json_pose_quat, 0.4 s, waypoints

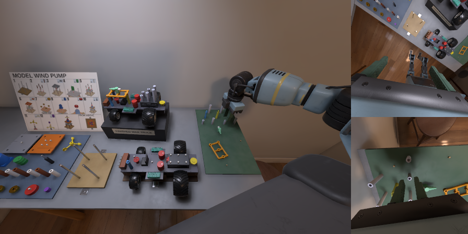R 541 -448 63, 0 -1 -100, -99 16 0, 25. L 367 225 464, 0 0 -100, 0 -100 0, 110. Base. Head -20 45. Camera 190 -28 534, 67 -24 -71, -34 -94 0
{"right": {"position": [0.541, -0.448, 0.063], "rotation": [0.002, 0.646, -0.763, 0.002], "gripper": 0.025}, "left": {"position": [0.367, 0.225, 0.464], "rotation": [0.000, 1.000, 0.000, 0.000], "gripper": 0.110}, "base": [0.000, 0.000, 0.000], "head": [-0.348, 0.785]}

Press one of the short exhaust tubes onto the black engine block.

{"right": {"position": [0.541, -0.449, 0.059], "rotation": [0.003, 0.646, -0.763, 0.004]}}
